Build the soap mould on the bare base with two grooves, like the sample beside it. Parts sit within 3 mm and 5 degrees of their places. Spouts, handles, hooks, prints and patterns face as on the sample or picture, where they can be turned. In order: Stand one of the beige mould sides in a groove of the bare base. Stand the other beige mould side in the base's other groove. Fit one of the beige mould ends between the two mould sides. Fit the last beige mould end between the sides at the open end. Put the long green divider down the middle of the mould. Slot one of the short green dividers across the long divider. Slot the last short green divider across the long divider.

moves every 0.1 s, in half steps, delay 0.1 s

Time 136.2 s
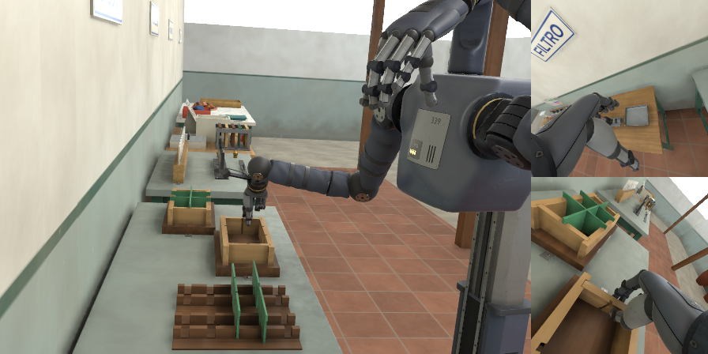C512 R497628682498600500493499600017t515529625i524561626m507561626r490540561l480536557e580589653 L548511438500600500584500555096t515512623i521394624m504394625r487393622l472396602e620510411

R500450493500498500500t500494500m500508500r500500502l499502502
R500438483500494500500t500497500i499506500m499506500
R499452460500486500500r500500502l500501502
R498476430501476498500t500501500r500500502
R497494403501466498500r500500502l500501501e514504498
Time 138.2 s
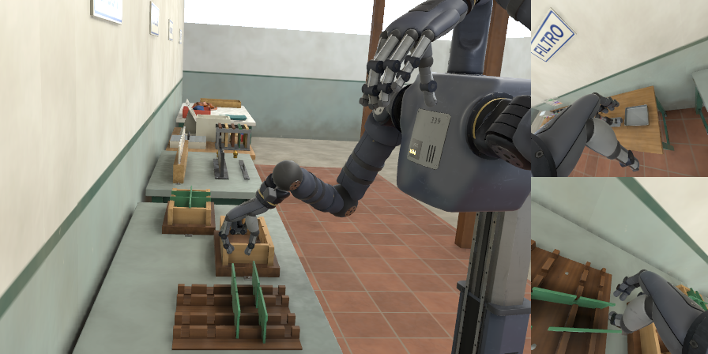C512 R493618568500600501401500510029t515525624i523569626m506569625r490540566l479539560e560598631 L548511438500600500584500555096t515512623i521394624m504394625r487393622l472396602e620510411

R497510393498462499500
R497518413498468499500
R499526446499480502500
R500526476499492502500
R501518496
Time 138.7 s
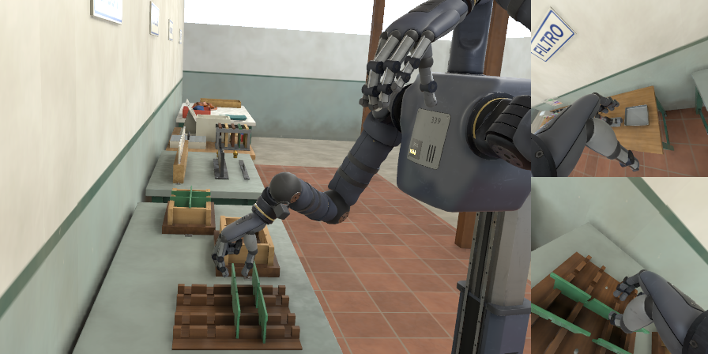C512 R492623551500600501401500490029t515525624i523569626m506569625r490540566l479539560e555599621 L548511438500600500584500555096t515512623i521394624m504394625r487393622l472396602e620510411

R500506500
hold
hold
R499508502t500504500i500494500m500496500
R499518502t500505500m500495500
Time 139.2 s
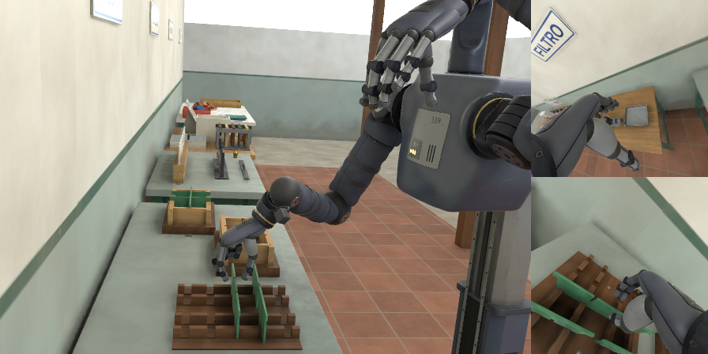C512 R492624551500600500400500490027t515526624i523567626m506568625r490540566l479539560e556599621 L548511438500600500584500555096t515512623i521394624m504394625r487393622l472396602e620510411

R500530500500498500500i500493500m500495500
R501536498t500504500i500493500m500495500
R501532498t500504500i500493499m500495500
R501522498t500504500i500493499m500495500
R502512501t500504500i500494500m500495500
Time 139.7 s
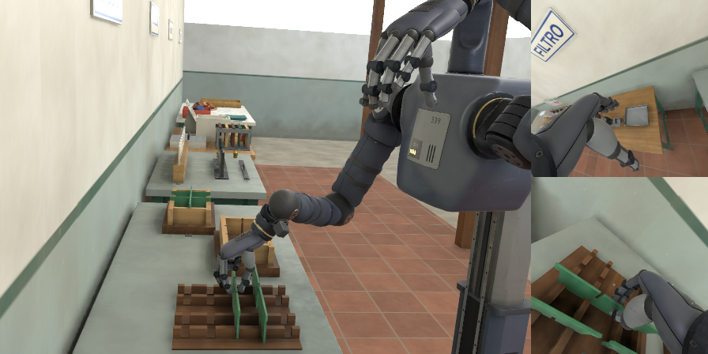C512 R492632551500600501401500489010t516533624i523556625m506559625r490540566l479539560e558600622 L548511438500600500584500555096t515512623i521394624m504394625r487393622l472396602e620510411

Rt499504500i500495500m500495500
Rt499504500i500496500m500495500
Rt499500500i500499500m500495500
Rt500504499i499497499m500499499
Rt501510497i498494498m500498498r500501498l500500498
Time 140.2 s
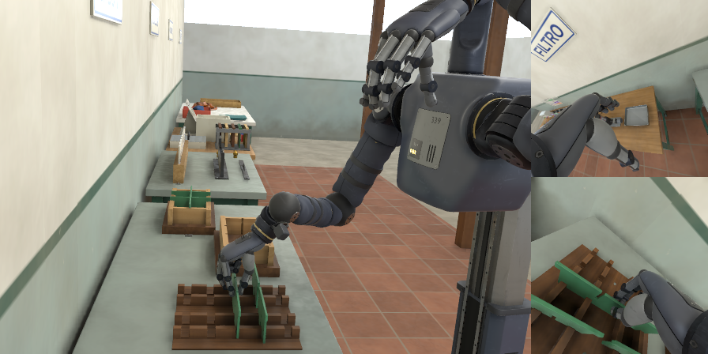C512 R493632551500600500401500489003t515535625i524552626m506553625r490540565l479539560e559600622 L548511438500600500584500555096t515512623i521394624m504394625r487393622l472396602e620510411

Rt502515495i498492497m500496497r500500497
R500500500l501500497
Rt501515495i498490496m499494497r500500497
Rt501514495r500500497l501501497
Rl502498499
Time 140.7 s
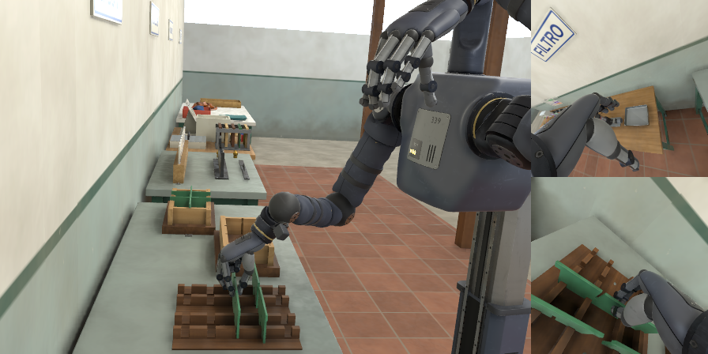C512 R492632551500600500401500489000t515537624i524552626m505552624r491540560l480538555e559600622 L548511438500600500584500555096t515512623i521394624m504394625r487393622l472396602e620510411

Ri498493497m500495498l501498500
hold
Rl501499501
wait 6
R500484500
R500462500e483494500
R500434500e472490498
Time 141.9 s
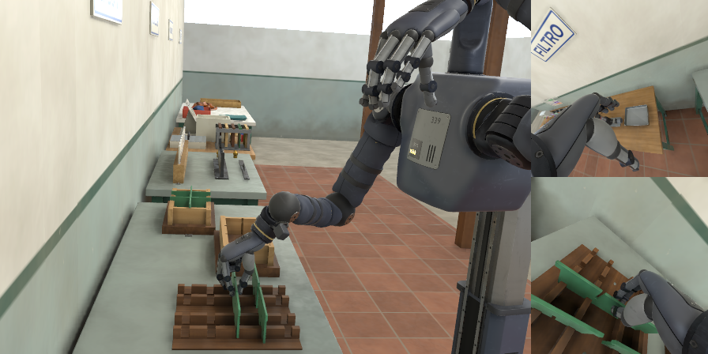C512 R492629551500600500401500489000t515537624i524552626m506553625r491540560l480537556e557600622 L548511438500600500584500555096t515512623i521394624m504394625r487393622l472396602e620510411

R499412502
R500406507
R501418516
R502450546
R500478580
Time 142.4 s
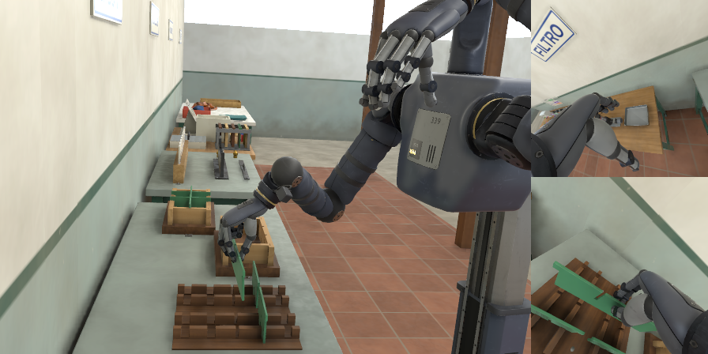C512 R493608556499600500401499489000t515537624i524552626m506553625r491540560l480537556e551597623 L548511438500600500584500555096t515512623i521394624m504394625r487393622l472396602e620510411

R503494612
R504498627
R505500633e557452620
R504500634
R503498632
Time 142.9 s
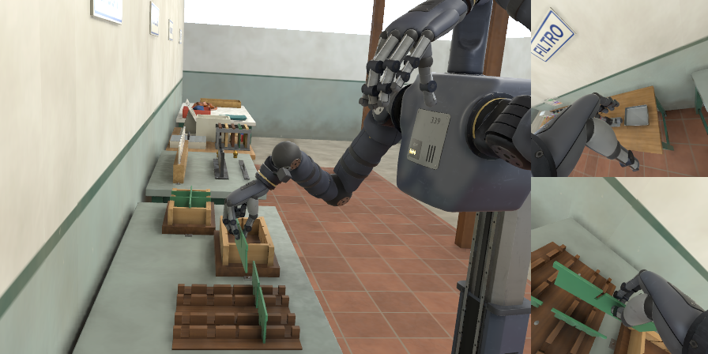C512 R493607586500600500401500489000t515537624i524552626m506553625r491540560l480537556e565586653 L548511438500600500584500555096t515512623i521394624m504394625r487393622l472396602e620510411

R503498632
R503498632
R502498633e580442553
R502498633e579462530
R502500633
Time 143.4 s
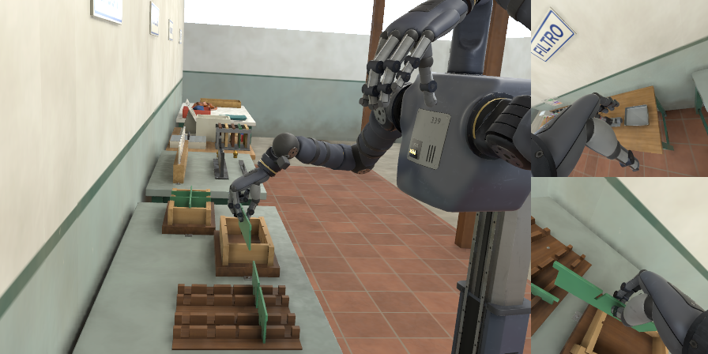C512 R494607622500600500401500489000t515537624i524552626m506553625r491540560l480537556e586569671 L548511438500600500584500555096t515512623i521394624m504394625r487393622l472396602e620510411

R504502624
R502504609
R500512573
R501520537
R501516513
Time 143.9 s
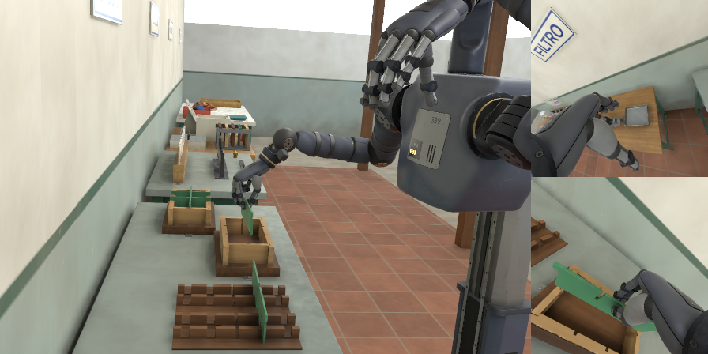C512 R495610650500600500401500489000t515537624i524552626m506553625r491540560l480537556e596567672 L548511438500600500584500555096t515512623i521394624m504394625r487393622l472396602e620510411

hold
hold
hold
hold
R501504498502504504500
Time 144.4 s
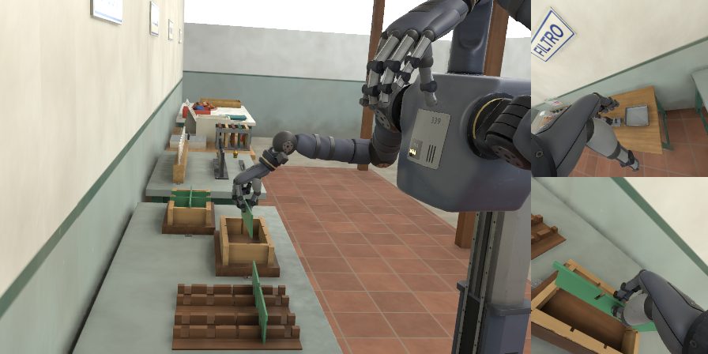C512 R495611650500600500401500489000t515537624i524552626m506553625r491540560l480537556e596567672 L548511438500600500584500555096t515512623i521394624m504394625r487393622l472396602e620510411

R501508498503506507500
R502510497503506507500
R501508496504506505500
hold
R500502500
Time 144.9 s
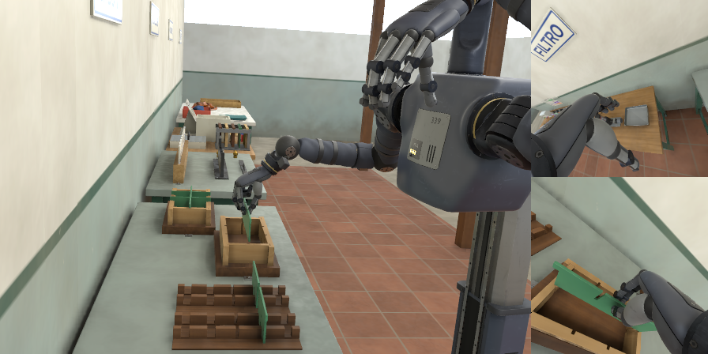C512 R495613649495600503400495494000t515537624i524552626m506553625r491540560l480537556e599570669 L548511438500600500584500555096t515512623i521394624m504394625r487393622l472396602e620510411

hold
hold
hold
R502500501500500503500
hold
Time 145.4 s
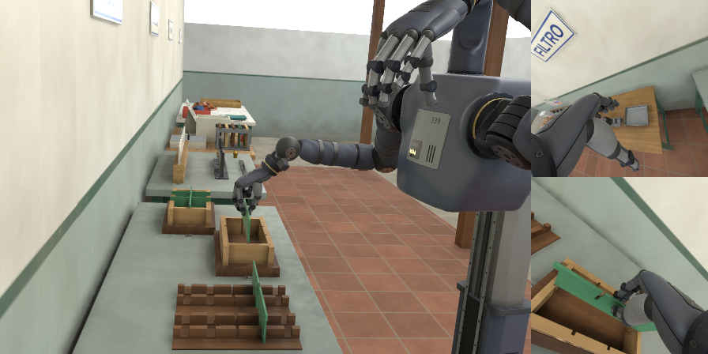C512 R495613650494600503400495494000t515537624i524552626m506553625r491540560l480537556e599570669 L548511438500600500584500555096t515512623i521394624m504394625r487393622l472396602e620510411

hold
R499500502
hold
R500500500
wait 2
R501500498
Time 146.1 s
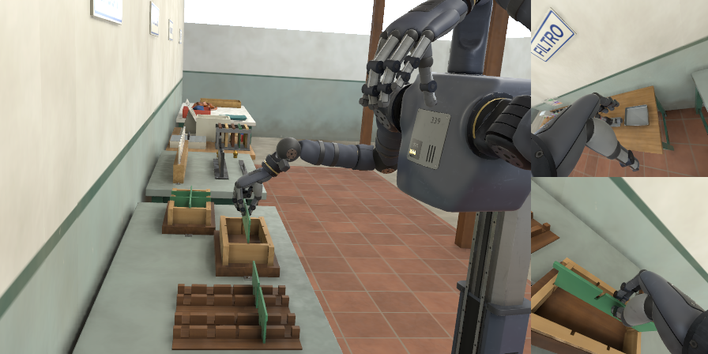C512 R495613650494600503400494494000t515537624i524552626m506553625r491540560l480537556e600570669 L548511438500600500584500555096t515512623i521394624m504394625r487393622l472396602e620510411

R501502498
R500506500
R500508500
R500508500
R500508500
hold
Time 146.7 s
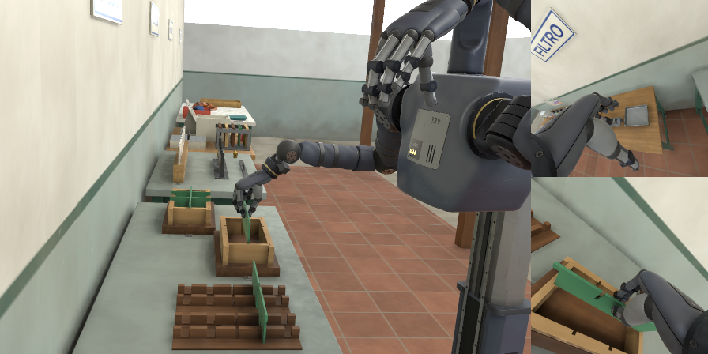C512 R495615650494600503400494494000t515537624i524552626m506553625r491540560l480537556e600571668 L548511438500600500584500555096t515512623i521394624m504394625r487393622l472396602e620510411

hold
hold
R500510500498498499500
R500520500
R500528500
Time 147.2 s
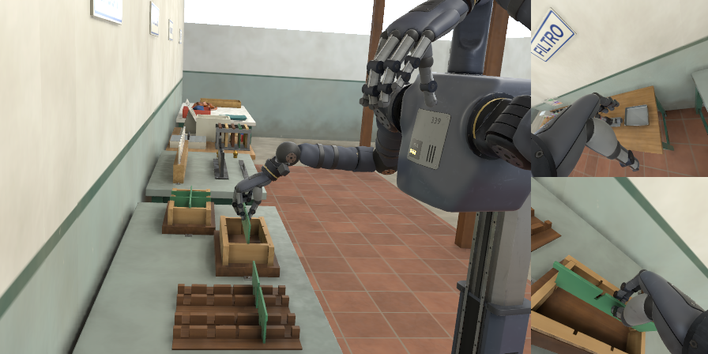C512 R495619650494600503400495493000t515537624i524552626m506553625r491540560l480537556e600572668 L548511438500600500584500555096t515512623i521394624m504394625r487393622l472396602e620510411

R500532500
R500534500
R500532500
R500526500
R500516500
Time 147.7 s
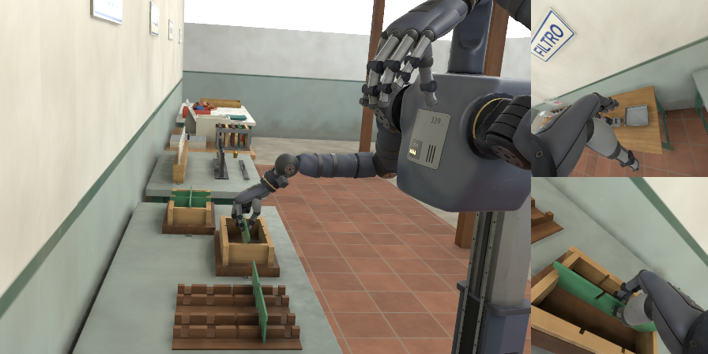C512 R495626650494600503400495493000t515537624i524552626m506553625r491540560l480537556e600574666 L548511438500600500584500555096t515512623i521394624m504394625r487393622l472396602e620510411

R502508501
hold
hold
Rt501507498i499496499m500497499l500499501
Rt500501500i500499500m500499500l500500501
R500498500t500498500i500501500m500501500l500501500
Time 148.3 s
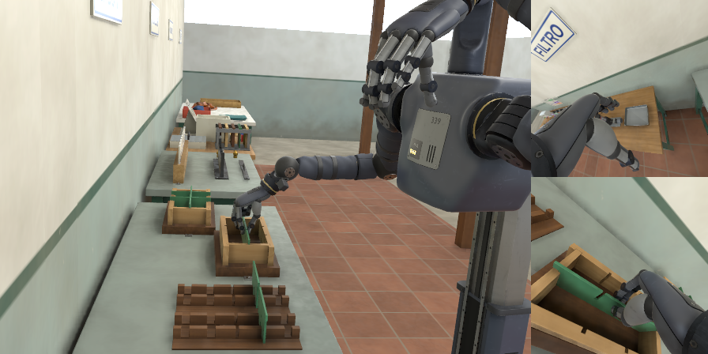C512 R495627650494600503400494493001t515537624i525552626m506553625r491540560l480536557e600575666 L548511438500600500584500555096t515512623i521394624m504394625r487393622l472396602e620510411

R500494500t500497500i500504501m500503500l500501499
R500482500t500497500i501507501m500504500
R500466497t500493500i500511499m500509500r500500502l500500501
R502446490t500490500i499513500m500512500r500500503l500501502
R503434475t500493500i499509499r499501503l500501503
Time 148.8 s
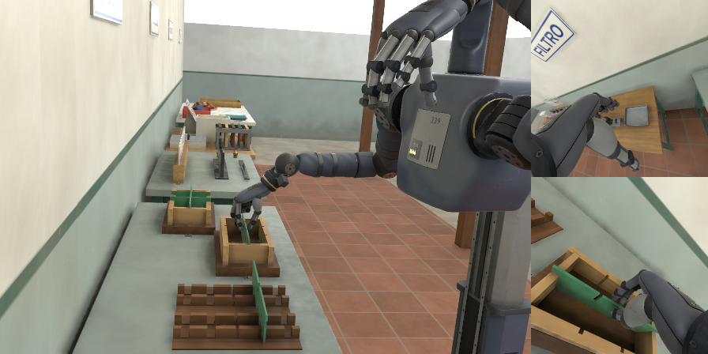C512 R495622649494600503400494493016t515530625i525561626m506561625r491540561l479537557e600573667 L548511438500600500584500555096t515512623i521394624m504394625r487393622l472396602e620510411

R506452443t500497500r499500503l500501502
R508480411r500500502e480514493
R512496384500500497500r500500502l500501501e471526485
R514498371500498497500e459538474
R515500367498498499500r500500501
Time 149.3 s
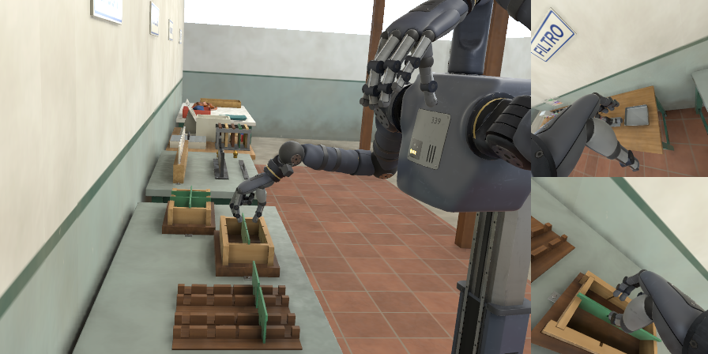C512 R497614627495600503400495493028t515525625i524568626m506568625r490540565l479539559e593578664 L548511438500600500584500555096t515512623i521394624m504394625r487393622l472396602e620510411

R515500367497498498500
R515500367
R515500367500498497500
R515500367500498497500
R515500367
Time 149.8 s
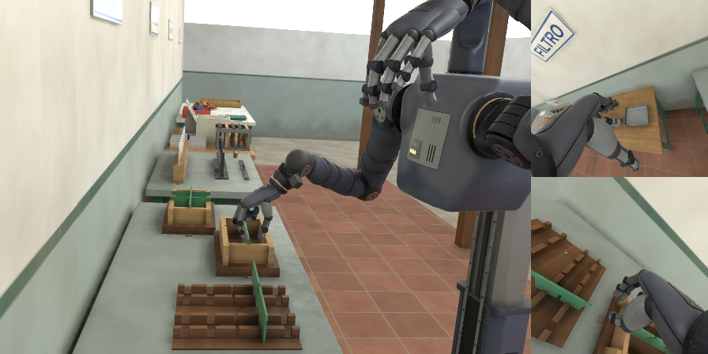C512 R502614591497600502400497492028t515525625i524568626m506568625r490540566l479539560e578594646 L548511438500600500584500555096t515512623i521394624m504394625r487393622l472396602e620510411

R516502365498498496500
R516502365
R515502367498498499500
R514504371498498499500
R514520385
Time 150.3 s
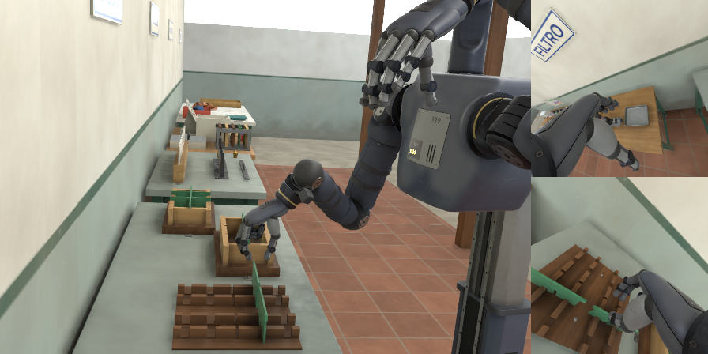C512 R506614554499600501400499491028t515525625i524568626m506568625r490540566l479539560e567605614 L548511438500600500584500555096t515512623i521394624m504394625r487393622l472396602e620510411

R511538408498498499500e492506438
R507544444e488500482
R502538480498498499500e485496511
R500522500e491496516
R500508503e497498508
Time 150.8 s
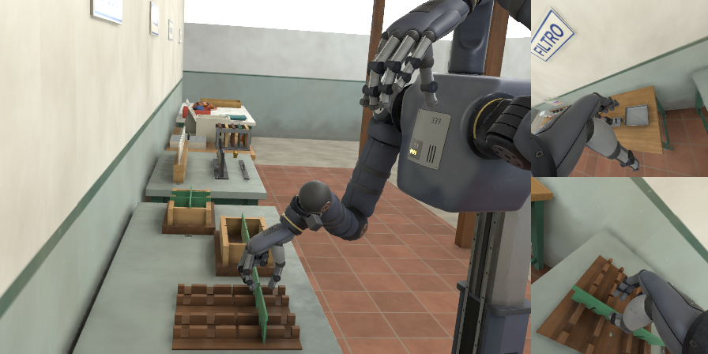C512 R508623537500600501401500489028t515525625i524568626m506568625r490540566l479539560e564605608 L548511438500600500584500555096t515512623i521394624m504394625r487393622l472396602e620510411

hold
hold
R500508500t500505500i500495500m500495500
R500518500t500506500i500494500
R500528500i500494500m500494500
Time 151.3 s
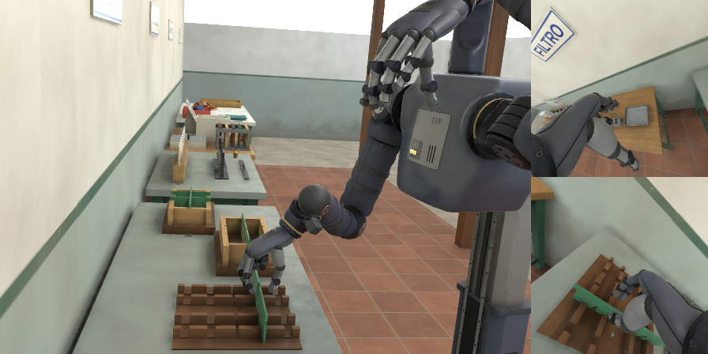C512 R508625537500600500401500489023t515528625i524566626m506565626r490540566l479539560e565605609 L548511438500600500584500555096t515512623i521394624m504394625r487393622l472396602e620510411

R503534500t500505500i500494500m500494500
R503532500t500505500i500494500m500494500
R501524498t500505500i500494500m500494500
Rt500505500i500493500m500494500
R500504500t500505500i500493500m500494500
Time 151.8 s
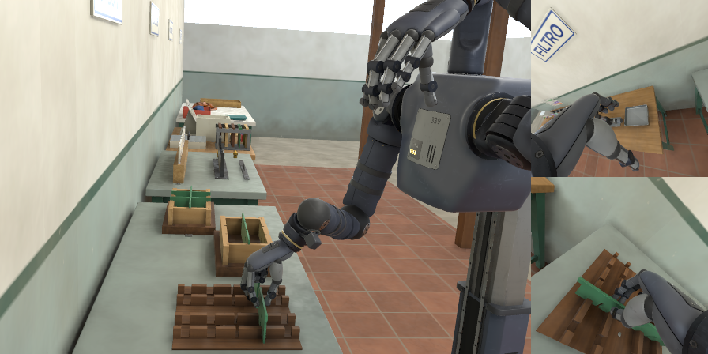C512 R508632537500600501401500489004t515536625i524555626m506555626r490540566l479539560e567605610 L548511438500600500584500555096t515512623i521394624m504394625r487393622l472396602e620510411

Rt500503500m500495500
Rt501506498i499497498m500498498l500500499
Rt501512495i498495497m499497497r500500497l500500497
Rt502517493i498494496m499495496l501500497
Rt502515495i498493497r500500497
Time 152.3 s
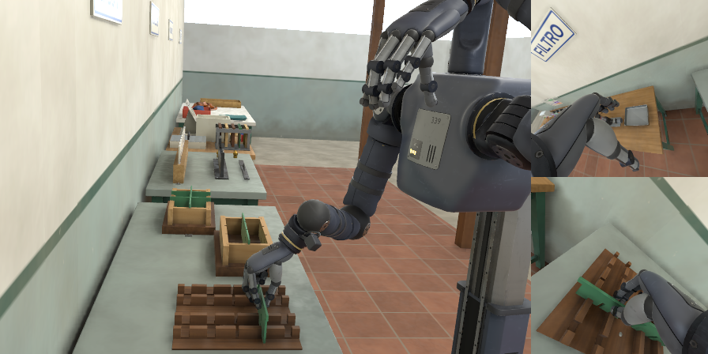C512 R508632537500600500401500489000t515538624i524553626m506554625r490540563l479539557e567606610 L548511438500600500584500555096t515512623i521394624m504394625r487393622l472396602e620510411

Ri498492497m500493497r500500497l501501498
Rl501500498
Rr500500497l500500498
Rt501514495l501498500
Ri497492497
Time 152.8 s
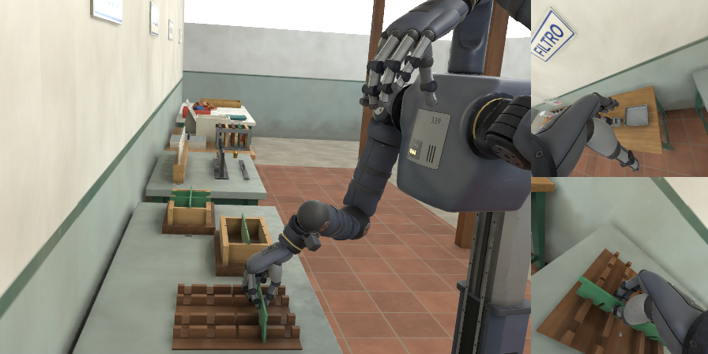C512 R508632537500600500401500489000t515538624i525553626m507554625r490540560l479539555e567606610 L548511438500600500584500555096t515512623i521394624m504394625r487393622l472396602e620510411

hold
Rl501499501
hold
Rl501499501
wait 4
R500484500
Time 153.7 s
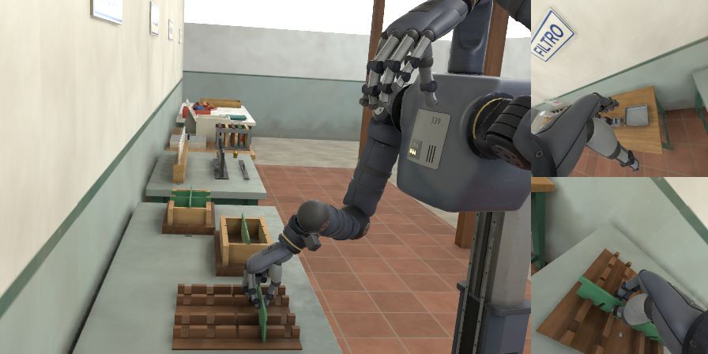C512 R508632537500600501401500489000t515538624i524554626m507554625r490540560l480537556e567606610 L548511438500600500584500555096t515512623i521394624m504394625r487393622l472396602e620510411

R500464500
R500434500
R500412500e467492477
R500402503e459490471
R500408507500498500500e459488474
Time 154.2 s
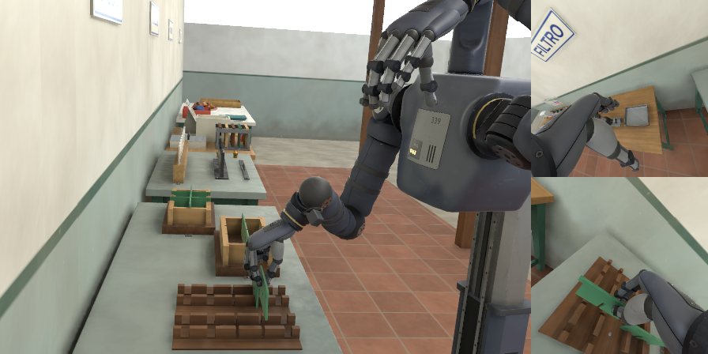C512 R508611537499600500401499489000t515538624i524553626m507554625r490540560l480537556e561604605 L548511438500600500584500555096t515512623i521394624m504394625r487393622l472396602e620510411

R496434527500488500500
R491464552501478498500
R487488586501464498500
R483498612500452500500
R481500626500446500500
